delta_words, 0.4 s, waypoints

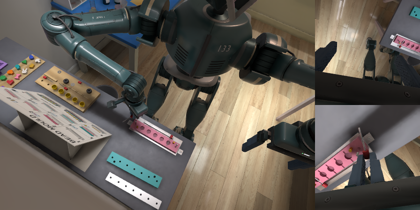R -11 684 336, 0 100 0, -61 0 79, 10. L 337 414 109, 1 100 0, -94 1 35, 110. Base. Camera 773, 11 86 49, 99 -13 0

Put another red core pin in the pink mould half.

R right 121 down 2 near 36 ccw 20 close 2 L right 0 B500500500
